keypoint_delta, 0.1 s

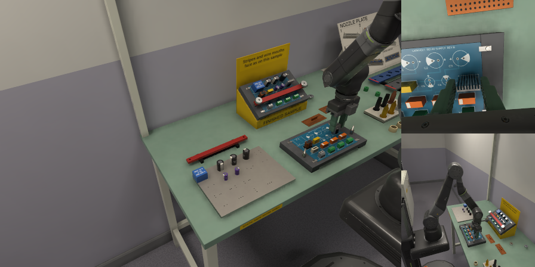R 470 648 829, 0 100 0, 88 0 47, 38. Base. Camera 693, -5 61 79, 100 8 0

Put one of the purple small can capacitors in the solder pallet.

R499484500501500500501500500 B500500500
